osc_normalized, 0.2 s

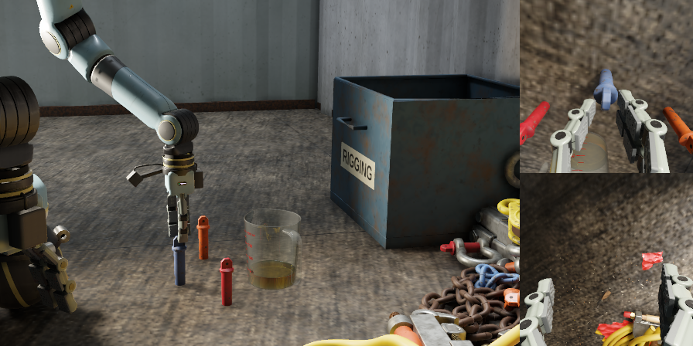R 629 -241 264, 0 0 -100, 0 100 0, 104. L 306 435 109, 0 1 -100, -75 67 1, 26. Camera 1223 -689 614, -52 82 -25, 84 54 0

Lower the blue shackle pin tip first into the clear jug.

[0.000, 0.000, 0.000, 0.000, 0.000, 0.000, -1.00, 0.001, 0.000, -0.003, 0.000, 0.000, 0.000, 1.00]
